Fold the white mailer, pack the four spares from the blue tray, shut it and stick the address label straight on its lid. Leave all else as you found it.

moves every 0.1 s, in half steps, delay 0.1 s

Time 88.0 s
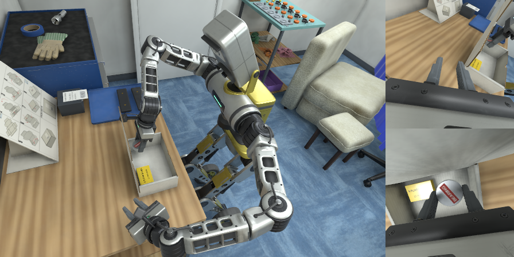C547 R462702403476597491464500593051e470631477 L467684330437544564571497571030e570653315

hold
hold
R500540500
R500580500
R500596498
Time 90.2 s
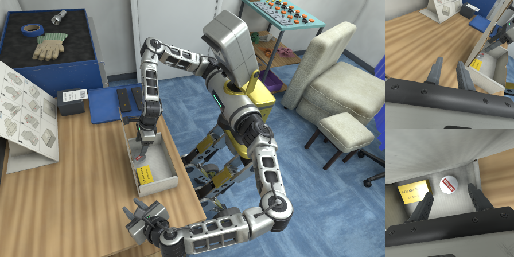C547 R462705405476597491465500594073e469633478 L467684330437544564571497571030e570653315

R480482562497534496500
R475494571499536494500
R472498575499536494500
R472498577499536494500
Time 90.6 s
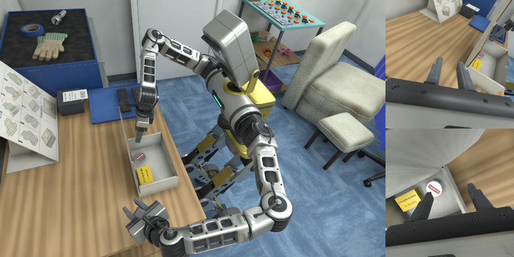C547 R458701419478597495489503599073e469629490 L467684330437544564571497571030e570653315

R474498575497536494500
R474498575497536494500e508502564
R472500577499536494500e512500562
R472498575499534494500
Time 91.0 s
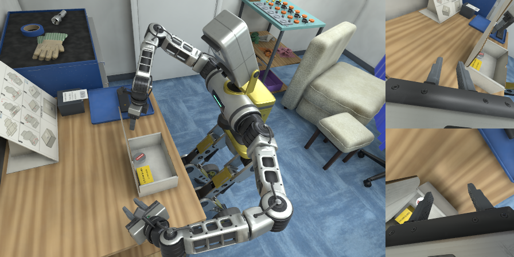C547 R452701436482598498517505598073e470630505 L467684330437544564571497571030e570653315

R472500575499534494500
R470502575499536496500
R470504575499536496500
R468504575497536494500
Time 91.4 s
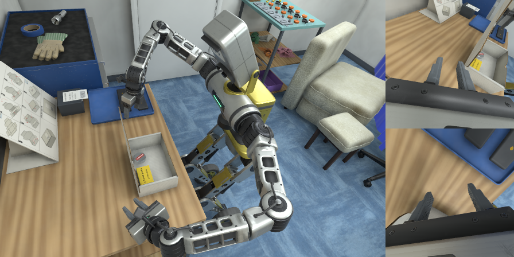C547 R446701453486599501543506590073e473632519 L467684330437544564571497571030e570653315

R469506573497536494500e518512547
R469506573499536494500e519510541
R469506573499536494500e519514541
R466508574499536494500e517518538
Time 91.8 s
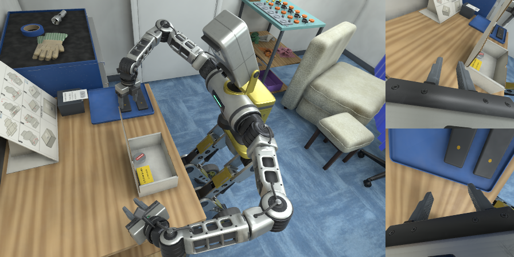C547 R439702469491600502566505575073e477635529 L467684330437544564571497571030e570653315

R466508574499534496500e516524536
R469508573499534496500e514532534
R469506573497536494500
R469508573497536494500
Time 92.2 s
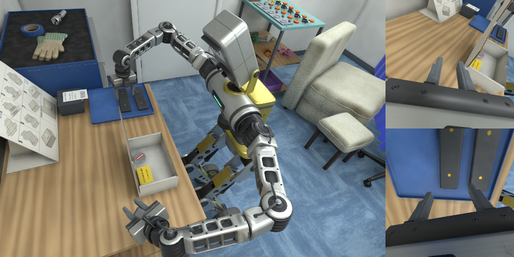C547 R431704485496600501584503555073e480641538 L467684330437544564571497571030e570653315

R472516565499532496500
R475532553499526496500
R483544536500518498500
R492544517
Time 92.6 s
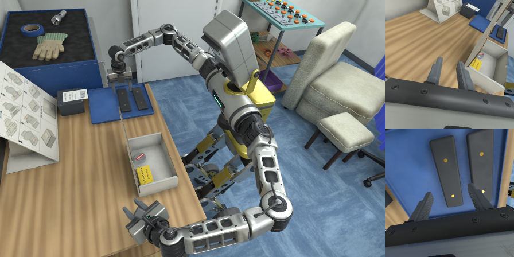C547 R425709498500600500594500534073e482645542 L467684330437544564571497571030e570653315

R498532504
R500516500
hold
hold
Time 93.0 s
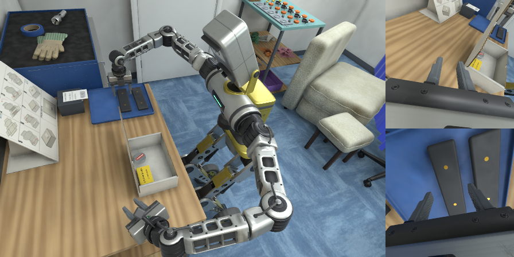C547 R425715499500600501594500533073e482647542 L467684330437544564571497571030e570653315

R502528500
R502554500498502500500
R502552500
R500532500500500500500
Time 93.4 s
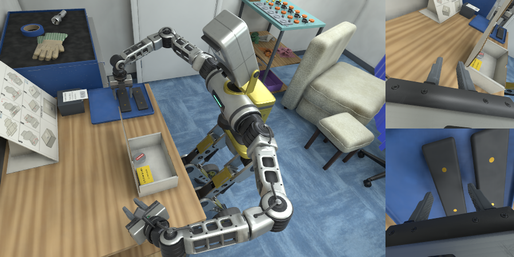C547 R425721499500600500595500532073e481649542 L467684330437544564571497571030e570653315

R500516500
hold
hold
R500500500500500500460
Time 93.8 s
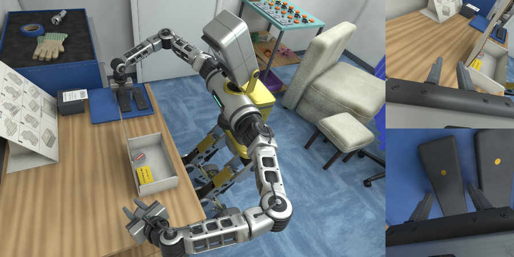C547 R425725499500600500595500532073e481651541 L467684330437544564571497571030e570653315

R500500500500500500460
R500500500500500500460
R500500500500500500490
R500500500500500500490
R500500500500500500490
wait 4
R500454498
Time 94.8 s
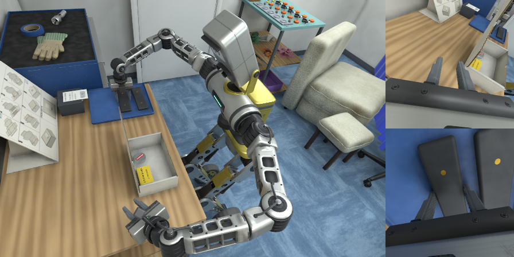C547 R425725499500600500595500532055e481651541 L467684330437544564571497571030e570653315

R505412495
R519404476
R534426454
R549454434500498500500
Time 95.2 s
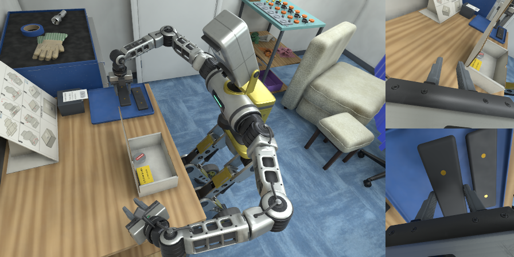C547 R426713498500600500595500532055e483647542 L467684330437544564571497571030e570653315

R558476421500496500500
R563488417
R563488417500498498500
R563488417e480476465
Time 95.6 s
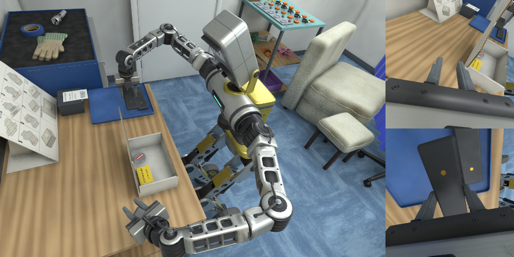C547 R439704481499600501594500534055e481643540 L467684330437544564571497571030e570653315

R563490415498498500500e479474459
R561492415498496500500e476474451
R558492413
R550496408
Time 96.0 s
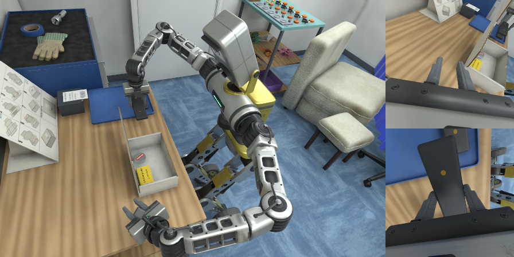C547 R453702463500600500593500536055e476638530 L467684330437544564571497571030e570653315

R544500405
R538500404
R537502402e482482405
R537502402
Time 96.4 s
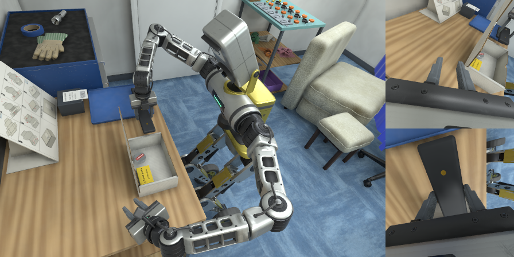C547 R463702442500600500593500536055e470634513 L467684330437544564570497571030e570653315

R537502402
R539500402
R539502402
R536502404
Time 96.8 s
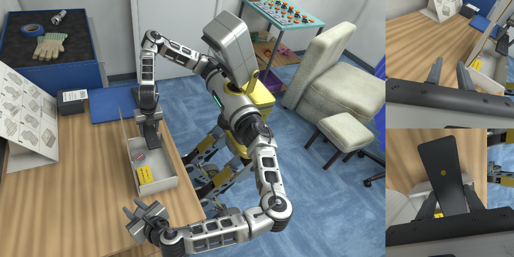C547 R472702420500600500593500536055e468632491 L467684330437544564570497571030e570653315

R536502408e518500404
R527502427
R518500452
R509500479
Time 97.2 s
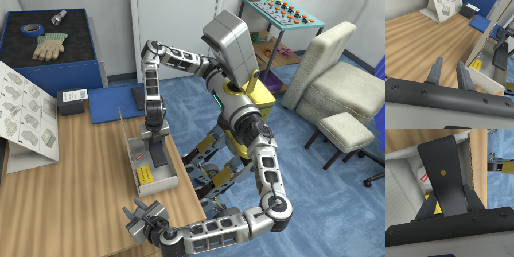C547 R479703401500600501593500536055e471633471 L467684329437544564571497571030e570653315

hold
R498498500
hold
R500506500
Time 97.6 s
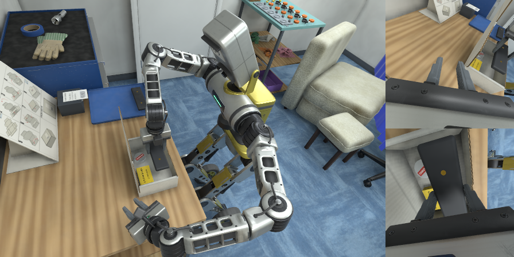C547 R480703398500600500593500536055e472633469 L467684330437544564571497571030e570653315

R500540500
R500576500
R498594500
R500590500
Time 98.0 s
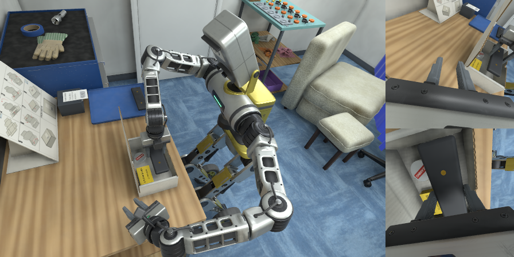C547 R480711398500600500593500536055e471637467 L467684330437544564571497571030e570653315

R500562500
R500534500
hold
R500502500
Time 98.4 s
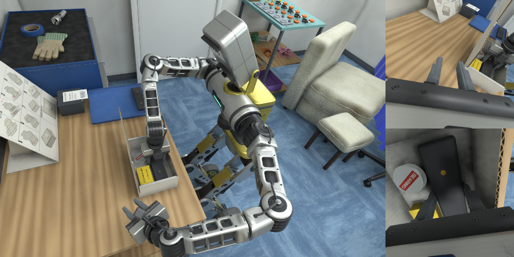C547 R480726398500600500593500536055e470645465 L467684330437544564571497571030e570653315

hold
hold
R500502500500500500510
R500502500500500500509
hold
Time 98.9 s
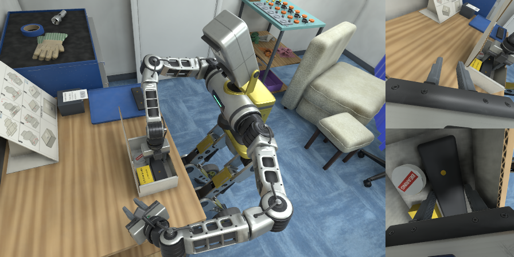C547 R480726398500600500593500536065e470645465 L467684330437544564571497571030e570653315

hold
R500476500
R500434500
R498404504500500500508
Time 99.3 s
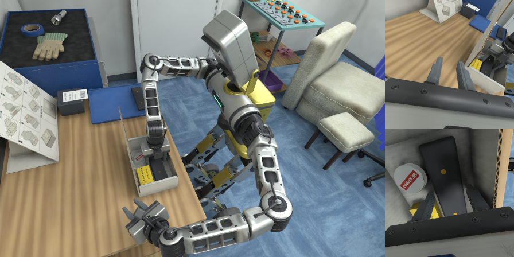C547 R480722398500600500593500536064e470644465 L467684330437544564571497571030e570653315

R497398512
R488418535e503452543
R476450565
R467478588
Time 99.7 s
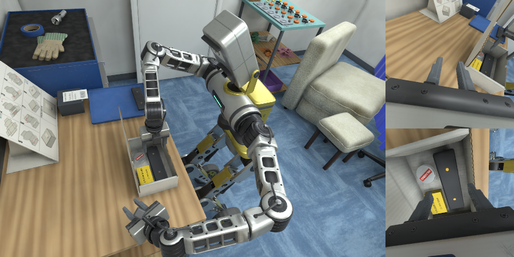C547 R478703404500600500593500536072e471634472 L467684329437544564571497571030e570653315

R464492596
R463498598
R461498598
R462498596e508500596
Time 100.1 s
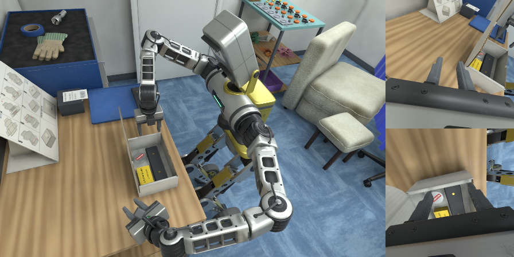C547 R470701425500600499593500536072e468632493 L467684330437544564571497571030e570653315

R464498596
R464498596
R463500598502498500500
R465502598
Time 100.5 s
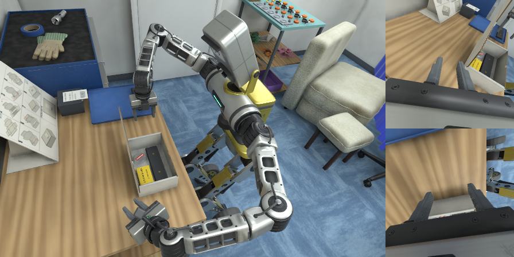C547 R461701446500600499593500536072e471634514 L467684330437544564571497571030e570653315

R469504599
R471506601e540522582
R475508600e545522576
R475508600e547532573
